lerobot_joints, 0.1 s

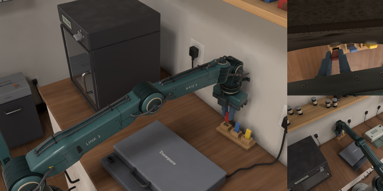R joints 1 69 27 -6 76 -4, 697 2 77, 13 2 -99, 15 -99 0, 17. Camera 3 -582 825, 40 69 -61, 85 -52 -2
{"j1.pos": 0.8, "j2.pos": 69.5, "j3.pos": 27.3, "j4.pos": -5.6, "j5.pos": 75.5, "j6.pos": -3.9, "grip.pos": 15}

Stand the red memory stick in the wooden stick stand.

{"j1.pos": 0.8, "j2.pos": 70.1, "j3.pos": 27.9, "j4.pos": -5.6, "j5.pos": 74.5, "j6.pos": -3.8, "grip.pos": 0}
